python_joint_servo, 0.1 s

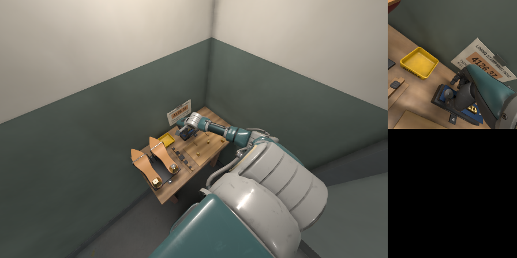R joints 6 46 -23 90 31 -45 23, 511 -320 862, 0 -1 -100, 100 1 0, 24, tips 10 17 124, 15 68 125, 6 44 74, -10 41 66, -21 39 59. Torso joints 871. Base. Head -42 55. Camera 104 -55 1581, 43 -38 -82, -67 -74 0
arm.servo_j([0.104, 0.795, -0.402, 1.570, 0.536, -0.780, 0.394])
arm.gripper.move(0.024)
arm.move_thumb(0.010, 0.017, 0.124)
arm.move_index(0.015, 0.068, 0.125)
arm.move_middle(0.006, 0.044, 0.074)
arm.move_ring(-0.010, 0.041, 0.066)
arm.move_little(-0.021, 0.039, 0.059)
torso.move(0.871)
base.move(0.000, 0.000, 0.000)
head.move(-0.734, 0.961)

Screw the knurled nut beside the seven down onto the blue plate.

arm.servo_j([0.084, 0.780, -0.395, 1.605, 0.497, -0.794, 0.428])
arm.gripper.move(0.015)
arm.move_thumb(0.018, 0.027, 0.124)
arm.move_index(0.015, 0.069, 0.125)
arm.move_middle(0.006, 0.043, 0.074)
arm.move_ring(-0.010, 0.041, 0.065)
arm.move_little(-0.022, 0.039, 0.059)
base.move(0.000, 0.000, 0.001)
